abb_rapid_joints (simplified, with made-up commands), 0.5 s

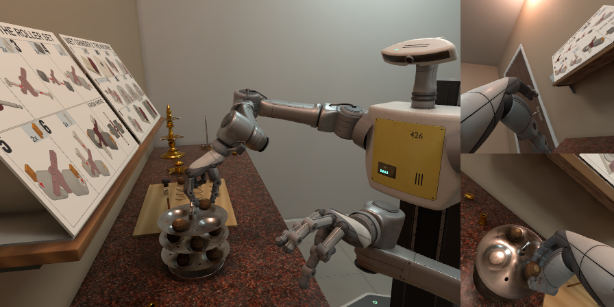R joints 88 66 -83 116 60 -79 94, 685 -236 174, 0 0 -100, 94 -34 0, 27, tips 15 26 134, 26 71 136, 6 68 135, -11 46 60. L joints 41 47 -48 115 -33 -71 94, 722 213 237, 89 2 -46, -44 -23 -87, 104, tips 9 10 133, 25 -111 135, 7 -113 136, -11 -44 71. Torso joints 579. Base. Camera 1027 575 558, -46 -85 -27, -87 49 -5
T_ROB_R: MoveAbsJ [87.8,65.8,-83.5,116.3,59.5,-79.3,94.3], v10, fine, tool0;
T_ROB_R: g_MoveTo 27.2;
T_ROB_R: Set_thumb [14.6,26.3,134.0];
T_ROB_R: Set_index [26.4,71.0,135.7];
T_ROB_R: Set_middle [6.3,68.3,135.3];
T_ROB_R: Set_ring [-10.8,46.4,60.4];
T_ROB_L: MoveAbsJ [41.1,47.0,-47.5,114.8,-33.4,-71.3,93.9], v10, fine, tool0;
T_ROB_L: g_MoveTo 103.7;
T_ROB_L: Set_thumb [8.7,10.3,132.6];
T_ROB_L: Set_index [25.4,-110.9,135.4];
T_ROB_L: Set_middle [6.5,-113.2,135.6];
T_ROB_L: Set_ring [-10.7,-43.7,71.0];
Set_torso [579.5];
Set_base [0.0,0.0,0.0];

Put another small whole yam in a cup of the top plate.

T_ROB_R: MoveAbsJ [86.5,65.4,-83.9,116.4,58.0,-78.8,95.1], v30, fine, tool0;
T_ROB_R: g_MoveTo 12.0;
T_ROB_R: Set_thumb [13.1,30.3,133.4];
T_ROB_R: Set_index [26.0,67.5,135.2];
T_ROB_R: Set_middle [7.2,67.3,135.1];
T_ROB_R: Set_ring [-11.6,46.1,60.7];
T_ROB_L: Set_thumb [8.6,10.3,133.1];
T_ROB_L: Set_index [26.1,-112.8,134.6];
T_ROB_L: Set_middle [6.1,-112.7,135.8];
T_ROB_L: Set_ring [-10.7,-43.6,70.8];
